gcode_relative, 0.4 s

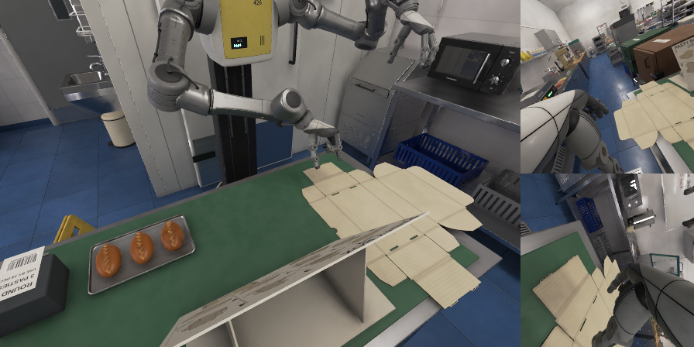R 644 32 963, 57 -2 -82, 3 100 0, 53, tips 11 2 134, 17 96 135, 7 47 80, -11 43 71. L 582 363 1214, 9 -19 -98, -99 -12 -6, 95, tips 10 4 134, 25 -107 136, 6 -107 135, -11 -107 131. Base. Camera 1112 -461 1420, -70 36 -62, 47 88 -2

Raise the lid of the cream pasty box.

T1 G91 G1 X0.2 Y-0.5 Z-0.1 A0.0 B0.0 C0.0 S30.5
T1 M100 (thumb) 2.3 13.6 -11.2
T1 M100 (index) 0.0 -14.6 -10.0
T2 G91 G1 X-3.5 Y9.9 Z-73.5 A-12.7 B-3.9 C8.6 S81.2
T2 M100 (thumb) 0.9 -6.2 -0.2
T2 M100 (index) -0.1 7.1 -0.5
T2 M100 (middle) -0.1 6.4 0.0
T2 M100 (ring) 0.0 6.4 -0.1
